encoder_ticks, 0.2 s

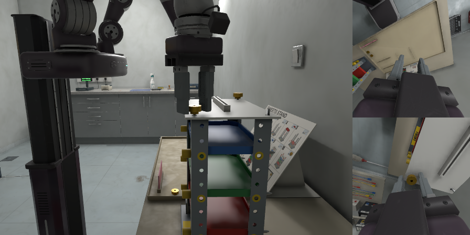R joints 42 38 20 83 0 39 -162, 397 -491 377, 0 0 -100, 86 51 0, 40. L joints 19 20 17 113 0 30 126, 386 300 420, 0 0 -100, 57 82 0, 39. Torso joints 982. Base. Camera 368 -927 444, -1 98 -20, 100 1 -1
2526,2475,2277,2988,2049,2497,200,40,2264,2278,2236,3337,2044,2388,3485,39,982,0,0,2048

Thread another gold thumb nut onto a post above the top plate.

2512,2429,2273,3017,2048,2518,236,40,2265,2278,2236,3337,2044,2388,3484,39,982,0,0,2048
